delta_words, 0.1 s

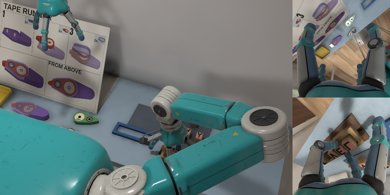R 92 964 671, 16 98 -7, 38 0 93, 23, tips 0 -18 123, 82 0 119, 0 18 123, -82 0 119. L -250 669 882, 0 100 0, 94 0 -35, 126, tips 0 73 123, 73 0 123, 0 -73 123, -73 0 123. Camera 1809, 0 73 68, 100 0 0

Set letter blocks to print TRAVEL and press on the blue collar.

R right 1 near 1 open 4t500497500i501500499m500502500r499500499 L right 0
